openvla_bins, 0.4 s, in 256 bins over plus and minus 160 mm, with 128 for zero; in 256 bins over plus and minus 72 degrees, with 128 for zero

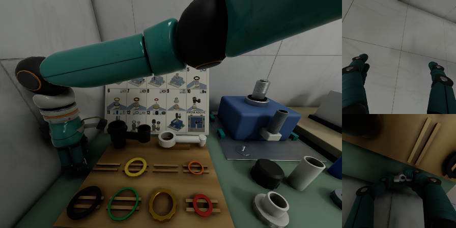R -252 137 327, -6 89 46, 39 44 -81, 17, tips 0 -17 145, 12 17 146, -12 17 146. L -145 -602 -194, -77 -22 60, 20 81 55, 126, tips 0 75 145, 12 -74 147, -12 -74 147. Base. Head -27 29. Camera 280, 0 -88 -48

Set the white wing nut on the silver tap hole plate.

130 113 121 128 130 129 5 128 128 128 128 128 128 128 128 128 128 128 128 128 128 128 255 128 128 128 128 128 128 128 128 128 128 128 128 128 128
